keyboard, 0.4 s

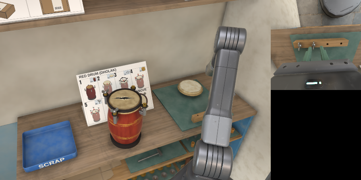R 469 865 976, 0 100 0, -91 0 -41, 28. Base. Camera 967, 0 62 79, 100 0 0

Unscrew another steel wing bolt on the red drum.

> a70 r60 s31 q16
